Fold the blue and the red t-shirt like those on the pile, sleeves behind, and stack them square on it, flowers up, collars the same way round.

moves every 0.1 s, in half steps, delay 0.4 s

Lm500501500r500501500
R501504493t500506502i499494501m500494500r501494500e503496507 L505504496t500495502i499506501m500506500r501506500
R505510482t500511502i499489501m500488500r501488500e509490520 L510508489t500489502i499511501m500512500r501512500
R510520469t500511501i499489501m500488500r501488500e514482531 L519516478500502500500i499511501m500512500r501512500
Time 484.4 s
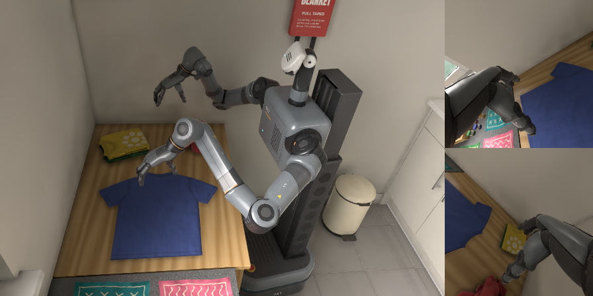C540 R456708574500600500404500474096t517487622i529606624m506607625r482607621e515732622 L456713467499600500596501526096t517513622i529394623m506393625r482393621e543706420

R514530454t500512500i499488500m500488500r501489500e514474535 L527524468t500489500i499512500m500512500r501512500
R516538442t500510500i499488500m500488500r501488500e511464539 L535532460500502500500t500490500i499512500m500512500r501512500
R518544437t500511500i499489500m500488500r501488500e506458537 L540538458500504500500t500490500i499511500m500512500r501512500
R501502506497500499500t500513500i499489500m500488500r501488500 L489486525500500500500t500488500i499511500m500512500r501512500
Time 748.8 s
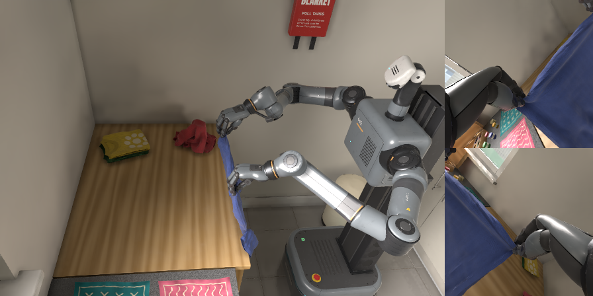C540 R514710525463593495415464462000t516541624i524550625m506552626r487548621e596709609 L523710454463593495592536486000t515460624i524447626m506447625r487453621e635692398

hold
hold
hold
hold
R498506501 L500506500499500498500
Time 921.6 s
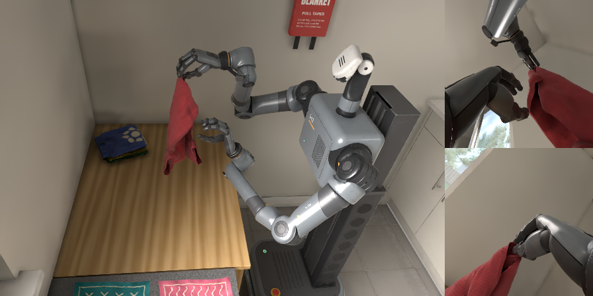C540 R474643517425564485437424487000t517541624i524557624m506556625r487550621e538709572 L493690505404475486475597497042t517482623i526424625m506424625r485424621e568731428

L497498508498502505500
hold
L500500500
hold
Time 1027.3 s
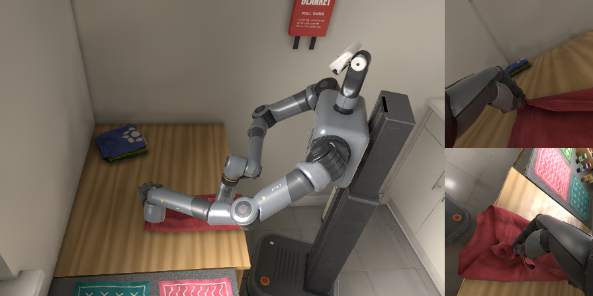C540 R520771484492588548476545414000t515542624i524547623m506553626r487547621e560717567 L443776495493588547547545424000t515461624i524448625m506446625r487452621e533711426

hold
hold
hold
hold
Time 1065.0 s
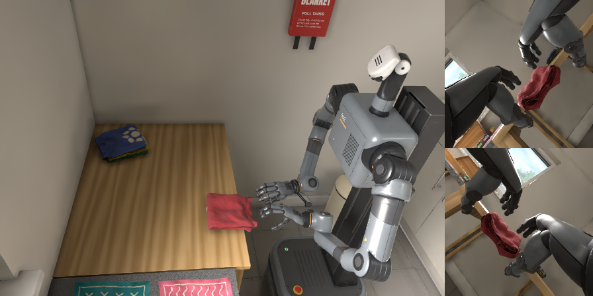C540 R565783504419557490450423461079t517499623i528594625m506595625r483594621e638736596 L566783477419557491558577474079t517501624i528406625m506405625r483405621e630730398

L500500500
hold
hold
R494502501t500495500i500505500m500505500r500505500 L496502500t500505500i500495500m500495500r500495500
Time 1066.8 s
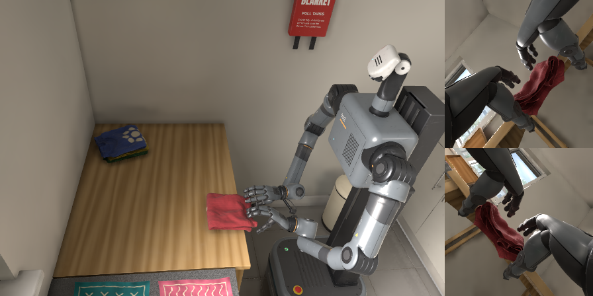C540 R550787503411545490462416463091t516493623i529601625m506601625r483601621e628740590 L551786477411545490546585473092t516508624i529400625m506400625r483400621e624734405

R477500497499500503500 L476502496
R481500498 L483500497499500503500
R487500500501500502500 L488500497
hold
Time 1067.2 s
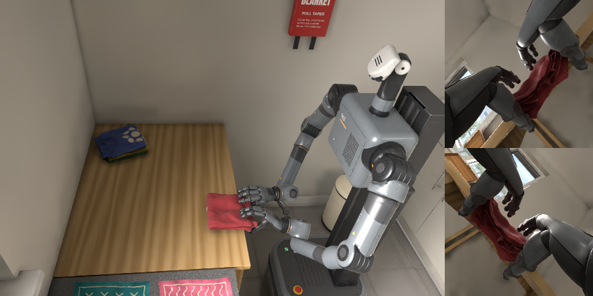C540 R543787502410542490464414463091t516493623i529601625m506601625r483601621e624741587 L544786477410542490544586473092t516508624i529400625m506400625r483400621e621734406

hold
hold
R500500500
hold
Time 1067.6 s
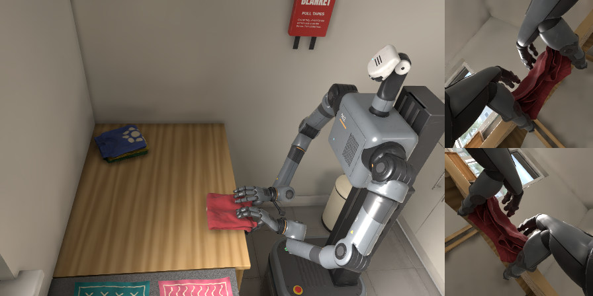C540 R539787502409541490465414463091t516493623i529601625m506601625r483601621e621741585 L540786476409541489542586472092t516508624i529400625m506400625r483400621e619734408

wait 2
R500498500t500506500i500495500m500495500r501494500 Lt500495500i499506500m500505500r500505500
L500498500
R500498500t500506500i500495500 L500496500t500495500m500505500r500505500
R500496500t500506500i500496500m500495500r501494500 L500496500501500502500t500496500i500505500m500505500r500505500
R500496500499500503500t500506500i500495500m500495500 L500496500t500496500i499505500m500505500r500505500
Rt500506500m500495500r501495500 Lt500496500i499506500m500505500r500505500
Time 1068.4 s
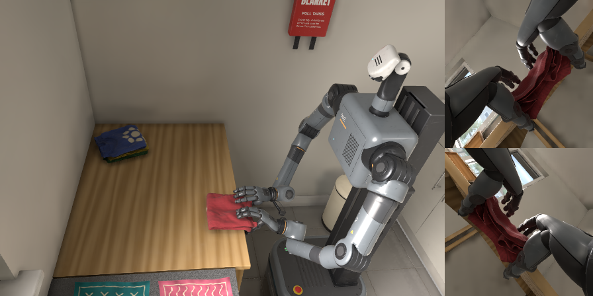C540 R539787502409541490465414463086t517496623i528598625m506598625r483598621e621741585 L540786476409541489542586472086t517505624i528403625m506402625r483402621e619734408

R502498499t500506500i500495500m500495500r500495500 L500496500498500501500t500496500i499505500m500505500r500505500
R502496499t500506500i500495500m500495500r500495500 L503496501t500496500i499505500m500505500r500505500e493498499
R503496501t500505500i500495500m500495500r500495500 L503498501501500502500t500496500i499505500m500505500r500505500
R503498501501500502500t500505500i500495500m500495500r500495500 L503498501501500502500t500496500i500505500m500505500r500505500
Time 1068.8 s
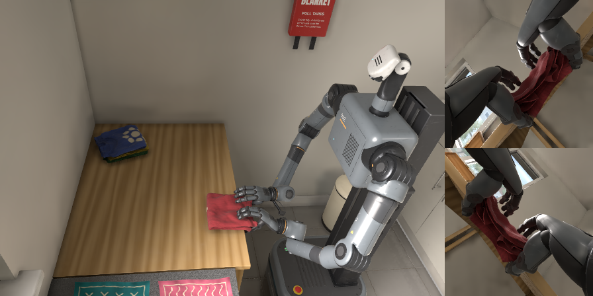C540 R539786502409540490466413463073t517503623i528592625m506593625r483591621e621741586 L540786476409540489541587473074t517500624i528409625m506408625r483408621e619734407

R503498501t500505500i500495500m500495500r500495500 L503496501t500496500i500505500m500505500r500505500
R504496500499500503500i500495500m500495500r500495500 L504496500t500496500i500505500m500505500r500505500
Rt500504500i500495500m500495500r500495500 L504498498499500503500t500496500i500505500m500505500r500505500
R503498501t500504500i500495500m500495500r500495500 L504498498t500496500i500505500m500505500r500505500
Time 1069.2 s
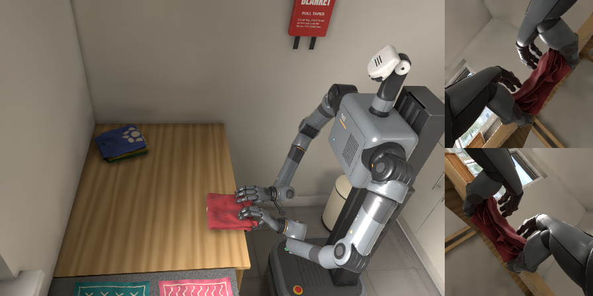C540 R540785502409540490466413463061t517509623i527586625m506587625r484586621e621741586 L540785476409539489541587472064t517495624i527416625m506414625r484414621e618733407

R503498501t500504500i500495500m500495500r500495500 L503498501t500496500i500505500m500505500r500505500
R504498500501500502500i500495500m500495500r500495500 L503498501t500496500i500505500m500505500r500505500
Rt500504500i500495500m500495500r500495500 L503498501501500502500t500496500i500505500m500505500r500505500
R504498498i500495500m500495500r500495500 L504498500t500495500i500505500m500505500r500505500
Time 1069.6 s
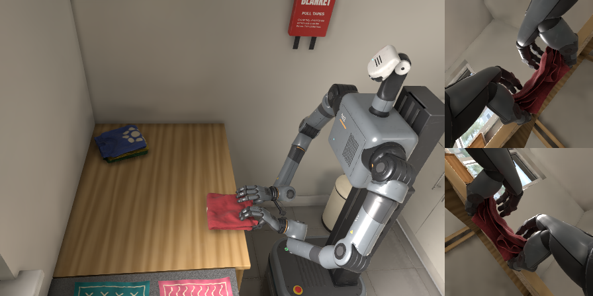C540 R540785502408538489468413464050t517514623i527580625m506581625r484580621e621741586 L541784476408538489539587472054t517491624i526422625m506420625r484420621e618733407

Rt500504500i500495500m500495500r500495500 L503498501t500495500i500505500m500505500r500505500
R503498501499500503500t500504500i500495500m500494500r500495500 L503498501498500501500t500495500i500505500m500505500r500505500
R503496501t500504500i499495500m500494500r500495500 L503498501499500503500t500495500i500505500m500505500r500505500
R503496501t500504500i499494500m500494500r500495500 L504498500t500495500i500505500m500505500r500505500
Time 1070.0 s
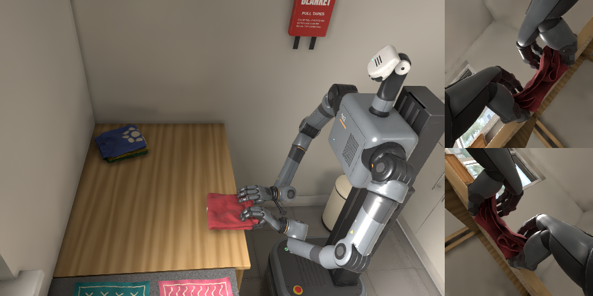C540 R541784502408538490469412463041t517518623i526575625m506575625r485574621e621741586 L542784476408537489539588472043t517486624i526427625m506426625r485426621e618733407

R503498501t500504500i499494500m500494500r500495500 L504498498t500494500i500505500m500505500r500505500
R504498500t500504500i499494500m500494500r500495500 L502496499t500494500i500505500m500505500r500505500
R504498500499500503500t500504500i499494499m500494499r500495500 L503496501499500503500t500494500i500505500m500505500r500505500
R503498501t500504500i499493499m500494499r500495500 L503498501t500494500i499505500m500505500r500505500
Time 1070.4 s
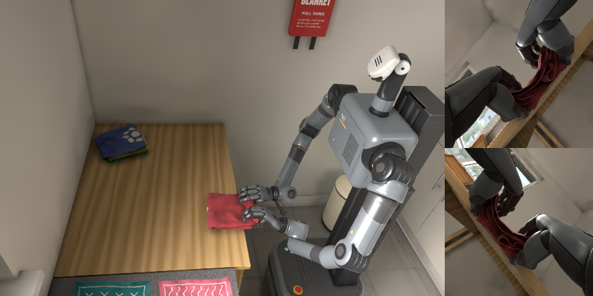C540 R541784502407536489470412464030t517522623i526569625m506569625r486568621e622741586 L542783476407536489538588472032t517481624i525433625m506432625r486432621e619734407

R502498499t500505500i499494500m500494500r500495500 L503500501t500494500i499506500m500505500r500505500
R503498501t500505500m500495500r500495500 L503498501t500494500i499506500m500506500r500505500
R504498500501500502500t500505500i499494500m500495500r500495500 L504498500501500502500t500494500i499506500m500506500r500505500
Rt500505500i499493499m500494499r500495500 L504498498t500494499i499507499m500506499r500505500
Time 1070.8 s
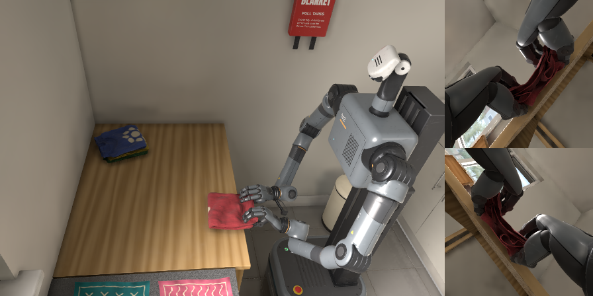C540 R542783502407535489471411464020t517526624i525563625m506562625r486562621e622741587 L543783476407535489537589472020t517474624i525439625m506438625r486438621e619734407

Rt500506500i499492499m500494500r500495500 Lt500493499i499508498m500506499r500505500
R500498500t500506500i499492499m500494500r500495500 L500498500t500492499i499509498m500507499r500505500
Rt500508499i500497499m500494499r500495500 Lt500497499i500504499r500506500
Rt501510497i499492497r500496500 Lt500496499m500505499
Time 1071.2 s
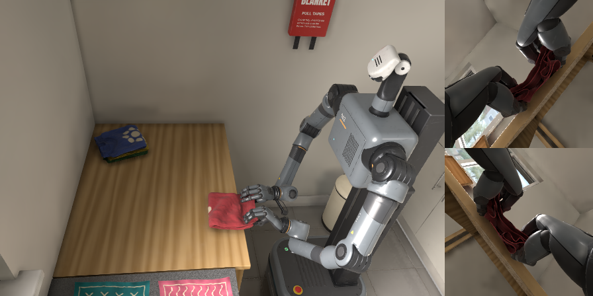C540 R543783502407535489471411464010t517531624i524558626m506556625r487556621e622741587 L544782476407534489536589472009t517469624i524444626m506444625r487444621e619734407

Rt502524492i499484494m500491495r500497500 Lt502482495i499512496m500506497
Rt504534485i498477490m500488493 Lt503468489i499517493m500509495
Rt505537483i498475489m500487493 Lt505459482i498522490m500512493
Ri498475489
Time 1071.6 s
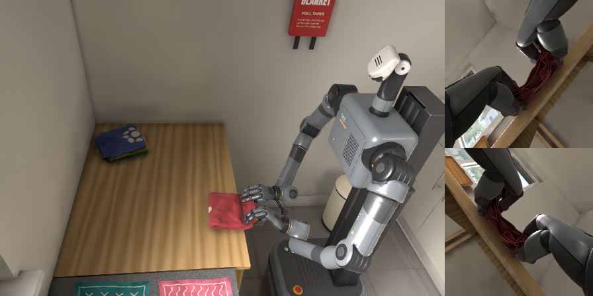C540 R543782502407534489471411464007t517532625i524557626m506553626r487550621e622741587 L544782476407534489536589472007t516470625i524447626m506447626r487450621e619734407

hold
Rm500485492
Lm500513493
Li498523489
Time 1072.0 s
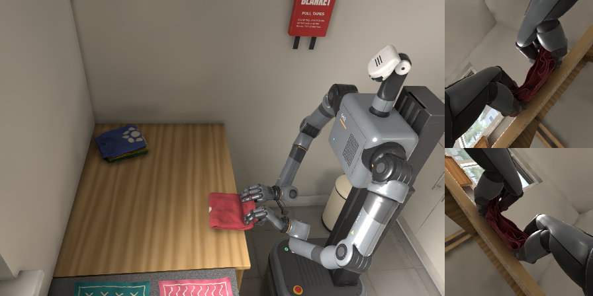C540 R543782502407534489472411464004t516535624i524556626m506554626r487548621e622741587 L544782476407534489536589472004t516468624i524448625m506447626r487451622e619734407

Ri498475489
R499502503 L497498499499500498500
R498496501500500496500 L497494499498500496500
R496490502501500493500t505536483i498475489 L497486499499500494500
R495482502502500490500 L496480500501500493500
R494474501502500490500 L493474499502500490500
R491468500501500488500 L491468500500500487500
R491468500500500487500 L490468498500500487500
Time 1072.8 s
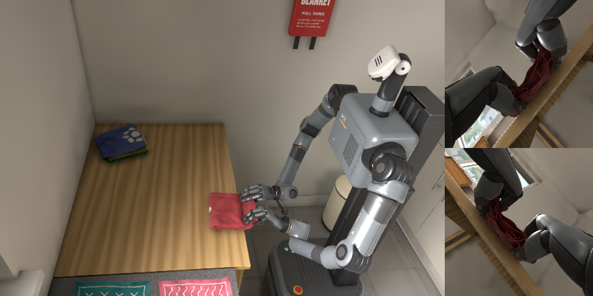C540 R543782502407535489471411464003t516535624i524555626m506554626r487548621e622741587 L544781476407535489537588471004t516467624i524448626m506447626r487451622e619733406

R491472500500500487500 L490470498501500488500
R491478500502500490500 L493478499502500490500
R494484501501500493500 L493484499501500493500
R496490500 L496490500
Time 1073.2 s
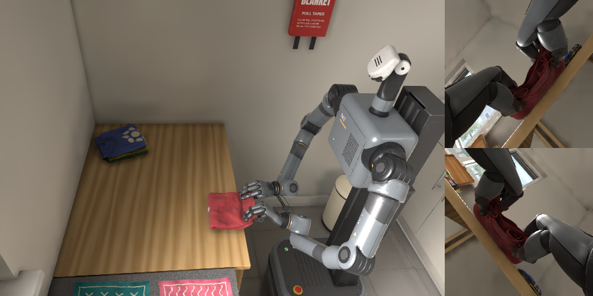C540 R542777502410542489464414463003t516535624i524554626m506554626r487548621e624739591 L542776476410543489544585472004t516467624i524448625m506447626r487451622e619730401

hold
R500498500
Ri498476489
hold
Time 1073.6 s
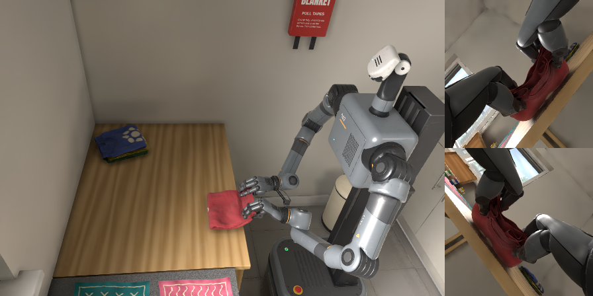C540 R540772502414550490457418462003t516535624i524554626m506554626r487548621e625738593 L541771476414549490550582473004t516467624i524448625m506447626r487451622e620727398

hold
R496492500500500496500 L495492498500500496500
R491484500502500490500 L490482498501500488500
R485474500502500486500 L486472498501500484500e493480484
R479466498502500479500 L481466498502500481500e491476480
R475458498502500475500 L476460496503500477500e491474480
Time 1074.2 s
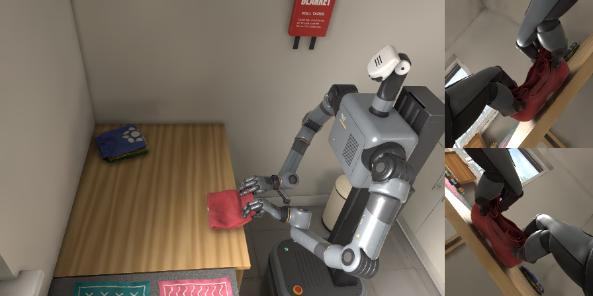C540 R540771501414550490457418462003t516535624i524554626m506554626r487548621e625738593 L541771476414549490550582473004t516467624i524448625m506447626r487451622e619727398

R472454497504500474500 L472454495503500472500
R468452497503500472500 L468454497502500471500
R465454496503500472500 L465456496502500471500
R463460497505500472500 L463460495502500471500
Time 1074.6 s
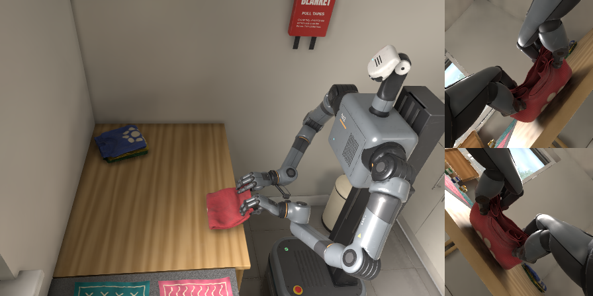C540 R537767501420559490448424461003t516535624i524554626m506554626r487548621e627737594 L538766476420559491559577474004t516467624i524448625m506447626r487451622e618723395

R461462496504500470500 L461462496504500470500
R461464496504500470500 L461464496504500470500e463462495
R461464496504500470500 L460462494502500471500e459456497
R458464495504500470500 L460462494502500471500e460456499
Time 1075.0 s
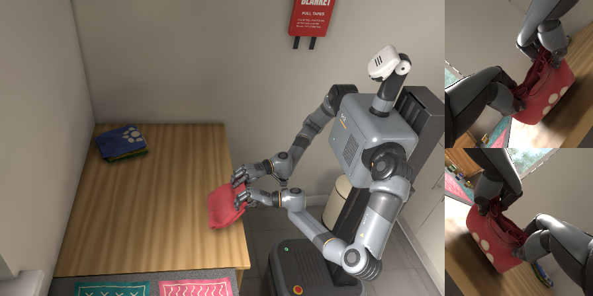C540 R530757501434574492434437460003t516535624i524554626m506554626r487548621e625739591 L531757475434575492574563476004t516468624i524448625m506447626r487451622e615717391

R457462493504500470500 L457462493502500471500e459454501
R457460493504498470500 L455464494502500471500e458452504
R458462495503498472500e432474472 L457462493503502472500
R467458500504498474500 L468458497504502474500
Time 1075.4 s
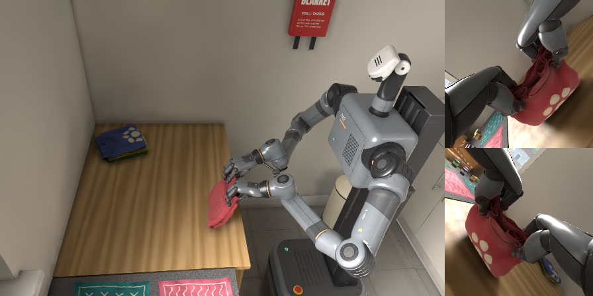C540 R522749500452588494422454458003t516535624i524554626m506554626r487548621e610736589 L523749474452588494586545477004t516468624i524448625m506447626r487451622e608709390

R477454504503498477500 L477456504503502477500
R483448512502498481500 L483450512500502480500
R486446517501498484500 L487446519501502484500
R487450524502498486500 L486450522501500484500
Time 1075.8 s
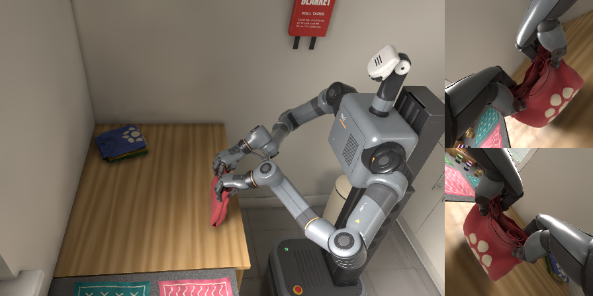C540 R513741498472596497414474456003t516534624i524554626m506554626r487548621e593731584 L514741473472596497594526477004t516468624i524448625m506447626r487451622e599699391

R487456525502498486500 L487456524501500484500
R491468528502496490500 L493468527502498490500
R494478529504494494500 L499480531502496495500
R498484534503492497500 L506486537503494497500e479492523
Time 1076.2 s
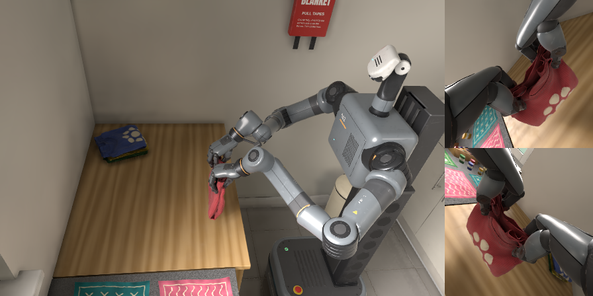C540 R510731500487599498412488454003t516534624i524554626m506554626r487548621e584724581 L511730475487599499596513476004t516468624i524448625m506447626r487451622e592691393

R501486537504490498500 L513488543504492498500
R503490540504490500500 L520488548504492500500
R505492544504490500500 L525490550504492500500
R506490543504490498500 L528492551502494499500
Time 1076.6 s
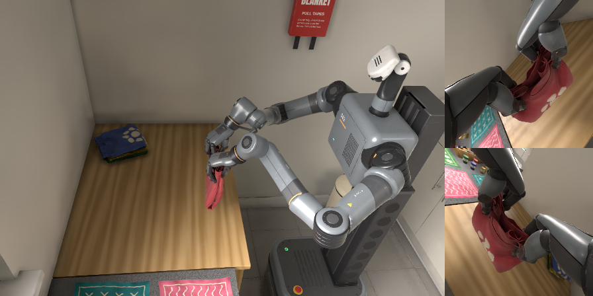C540 R508724507495600500413496452003t516534624i524554626m506554626r487548621e580720582 L509723481495600500597505478004t516468624i524448625m506447626r487451622e586688399

R506490543504490498500 L528492553502494499500
R506492543504490498500 L526492552504492498500
R506490543504490498500 L523490551504492498500
R506490541505492498500 L522490549504492498500
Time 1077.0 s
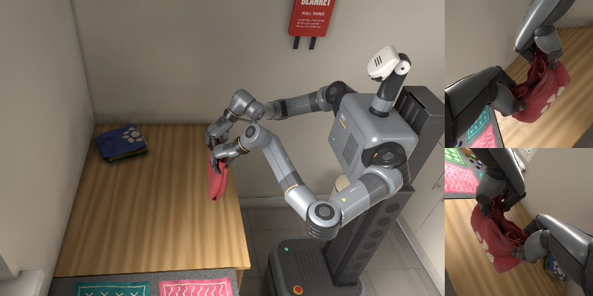C540 R508721515496600503416498445003t516534624i524554626m506554626r487548621e582718588 L513721491496600503599505484004t516468624i524448625m506447626r487451622e581688405

R505490540505494498500 L522490547504490498500
R503488540504494498500 L519490546504488498500e482494539
R505488540504494498500 L519488546504488498500
R505490540504494500500 L519488546504490498500
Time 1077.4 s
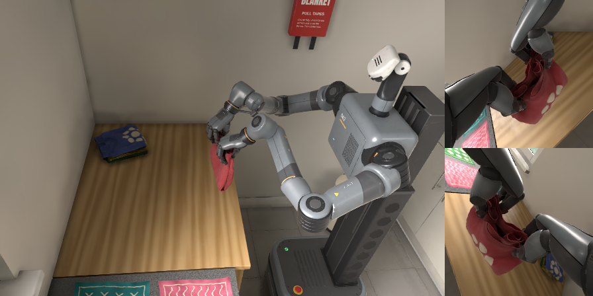C540 R509719525496600505421500439003t516534624i524554626m506554626r487548621e585717593 L518719503496600505599504489004t516468624i524448625m506447626r487451622e577689413

R503490540504494500500 L519490546504490498500
R503488540504494498500 L519490546504488498500
R504488538504494498500 L521490546504490498500
R503490536504496498500 L519490542504490498500
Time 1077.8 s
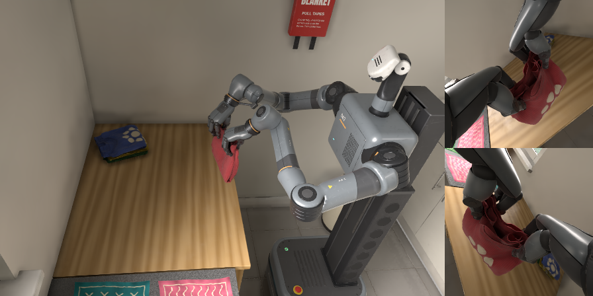C540 R510717534497600508424503435003t516534624i524554626m506554626r487548621e587714598 L523717513497600508600503498004t515468624i524448625m506447626r487451622e573688422

R502492530504496498500 L517492536504492498500
R502494523 L511492528502494499500
R500496515502498499500 L508496518502496499500
R500498509 L505498506
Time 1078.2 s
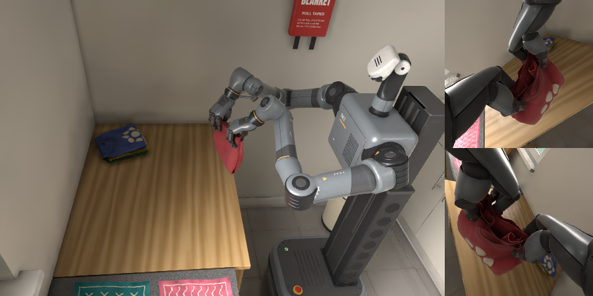C540 R511715543497599510427505432003t516534624i524554626m506554626r487548621e589713601 L527715524497599510600502506004t515468624i524448625m506447626r487451622e570688432

hold
hold
hold
hold
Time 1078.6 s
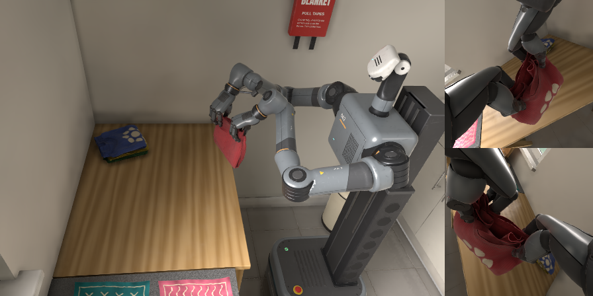C540 R511714548498599512428507431003t516534624i524553626m506554626r487548621e591711604 L529713530498599512599501511004t515468624i524448625m506447626r487451622e569688439

hold
hold
hold
hold
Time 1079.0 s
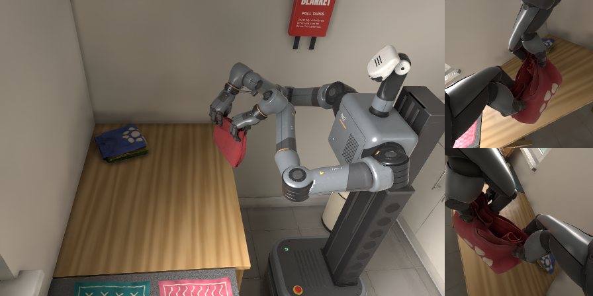C540 R511713548498599512428507431003t516534624i524553626m506554626r487548621e591711604 L530713530498599512599501512004t515468624i524448625m506447626r487451622e569688439

R499500498501496502500 L500500500500498500500
R499502498501494502500 L503502501503494501500
R501504497503492503500 L504504500503492503500
R501506497505490502500 L504504498503490503500e500500500
R501506497505486502500 L505506498503488503500
R500508496504486505500 L506506499505486502500t506462483
R500508496504486505500 L506508499505486502500
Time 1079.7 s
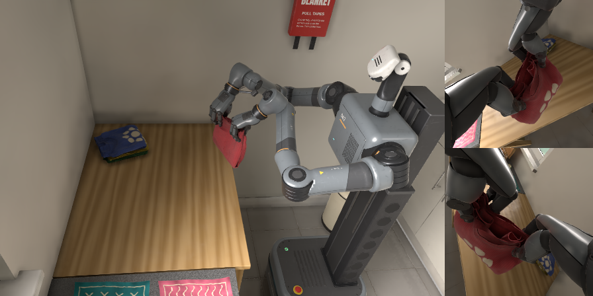C540 R511714548497599512430507429003t516534624i524553626m506554626r487548621e591711604 L530714531497599513599501514004t515468624i524448625m506447626r487451622e570688439

R502508495504484505500 L504508500504486505500
R501506497505486502500 L504506500504486505500
R501506497505488502500 L504504500503488503500
R501504497503492503500 L504504498503492501500
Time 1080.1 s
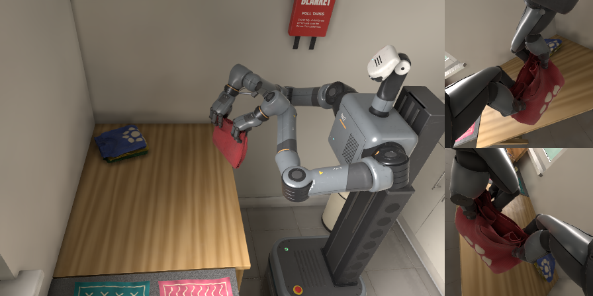C540 R511715547493599515437508423003t516534624i524554626m506554626r487548621e591711604 L530715531493599516597503523004t515468624i524448625m506447626r487451622e570689440

R501504497501494502500 L504504498503494501500
hold
hold
hold
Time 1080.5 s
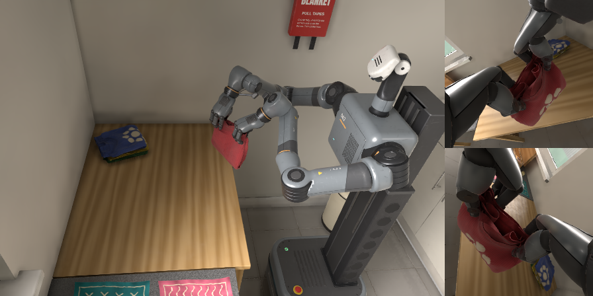C540 R511717547490598518445509417003t516534624i524554626m506554626r487548621e591711604 L531717531489598518594505532004t515468624i524448625m506447626r487451622e570691441

hold
hold
Re497512488
Re495532469
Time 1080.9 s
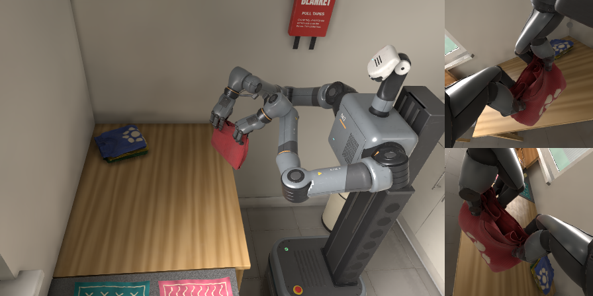C540 R511717546488598518447509416003t516534624i524554626m506554626r487548621e591711604 L531717531488598519593505535004t515468624i524448625m506447626r487451622e570692441

Re492542458
Re492542453
R500500500e493536455
Re495520474
hold
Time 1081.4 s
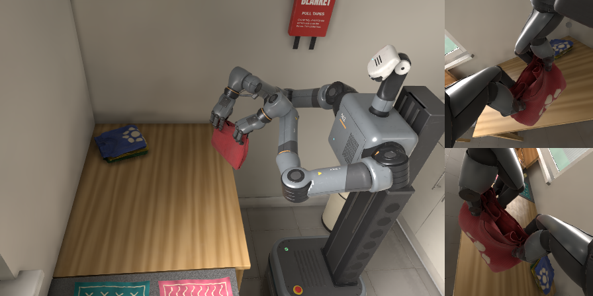C540 R511717546488598518447509416003t516534624i524554626m506554626r487548621e591715601 L531717531488598518594505535004t515468624i524448625m506447626r487451622e570692441

hold
hold
hold
Re502492510
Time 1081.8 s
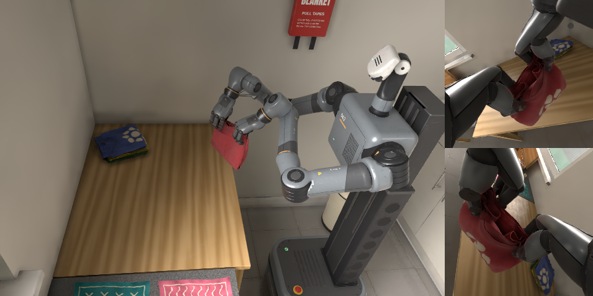C540 R511717546488598518447509416003t516534624i524554626m506554626r487548621e590722593 L531717531488598519594505535004t515468624i524448625m506447626r487451622e570692441

Re504478529
Re506466541
Re508462542
Re506472528
hold
